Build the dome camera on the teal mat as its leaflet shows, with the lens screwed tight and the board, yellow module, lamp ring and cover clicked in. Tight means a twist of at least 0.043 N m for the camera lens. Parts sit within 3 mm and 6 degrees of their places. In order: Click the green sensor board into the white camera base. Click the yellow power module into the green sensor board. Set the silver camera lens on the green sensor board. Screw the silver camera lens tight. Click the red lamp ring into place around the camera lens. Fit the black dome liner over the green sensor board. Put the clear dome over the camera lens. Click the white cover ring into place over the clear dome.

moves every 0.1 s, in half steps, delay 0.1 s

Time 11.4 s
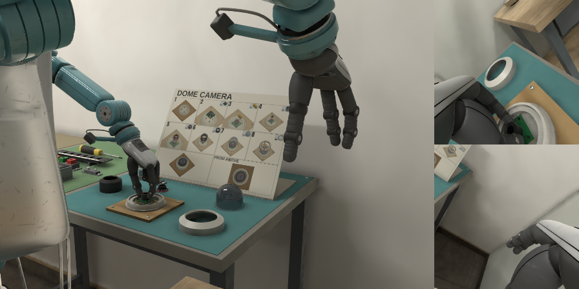C513 R532525375500600500571500570096t515488623i521606624m504606625e471431325 L455584488502600499414502552008t515469624i515438625m507455564e377501527

L500508500t500492497i501508498
L500500500t500490497i501509498
Lt501488496i502510497m500500499
Lt501489497i502511497
hold
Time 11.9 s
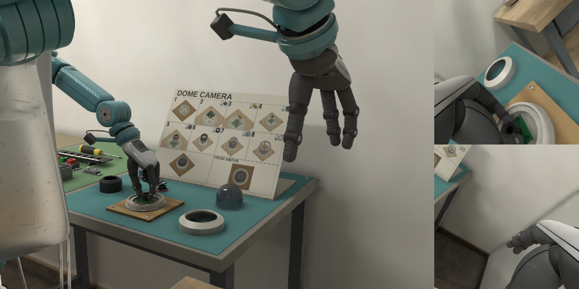C513 R532525375500600500571500570096t515488623i521606624m504606625e471431325 L455584488502600499415502552007t515468624i516438625m507455563e377501527

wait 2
Lt500491497i501509497
L500504500t500494498i500506498
L500508500
L498512500t500492498i501507498
L498514500t500490498i501508498
L498518502t501489497i502510497
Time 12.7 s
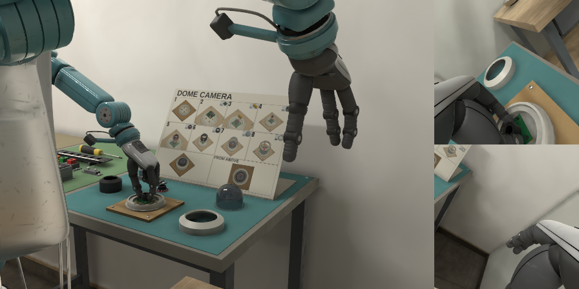C513 R531525375500600500571500570096t515488623i521606624m504606625e471431325 L455585488503600499415503552007t515469624i515438625m507455563e377502527

L498522502t501488497i502511497
L498526502t501486496i502513496
L496530499t501485496i502514496
L502502502500500500500
L502500502
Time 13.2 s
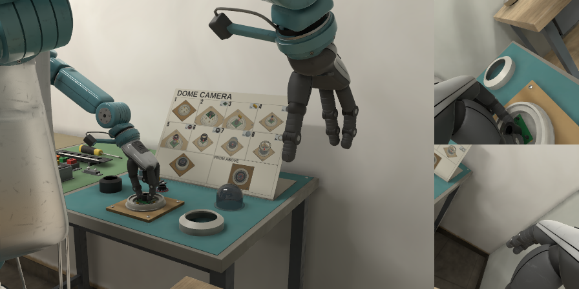C513 R531525375500600500571500570096t515488623i521606624m504606625e471431325 L455585488503600500415502552007t515468624i516439625m507455563e377502527

Li502515495
hold
hold
hold
L500500502t500486496i502512496
Lt500494498i501506498
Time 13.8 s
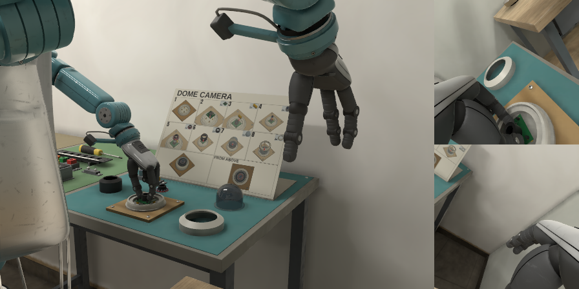C513 R532525375500600500571500570096t515488623i521606624m504606625e471431325 L455585488503600499415503552007t516469624i515439625m507455563e377502527

L500498502t500501500i500500499
Li500499500
L500496500t500502500i500499500
L500492500t500502500i500499500
L500476502t500504500i500497500
L500458510t500505500i500494500m500501505
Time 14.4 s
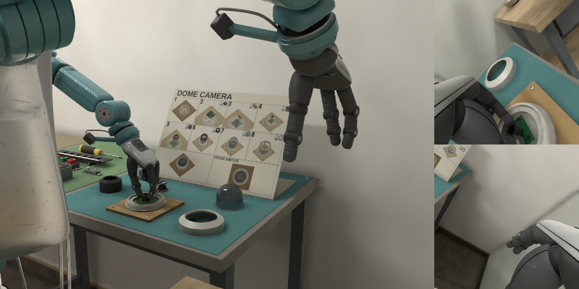C513 R532525375500600500571500570096t515488623i521606624m504606625e471431325 L455583488503600499415503552011t515471624i515436625m507455563e376502527

L500452539500500502500m500501506
L502456570m500500506
L502468592500500502500m500500506
L501482604m499500505
L501496608502502502500m499501504
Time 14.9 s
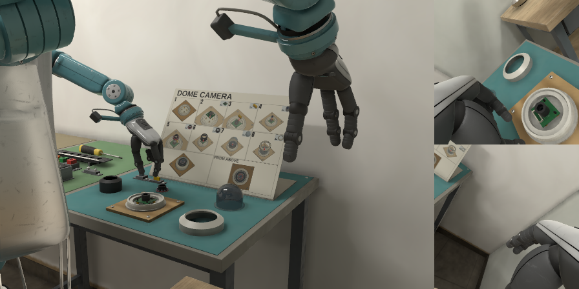C513 R532525375500600500571500570096t515488623i521606624m504606625e471431325 L455573504502600499414502552018t515476624i515430625m507456571e371496529

L503506609m500500502
L503516607
L502526600502500502500m500500501
L502536582
L500540559
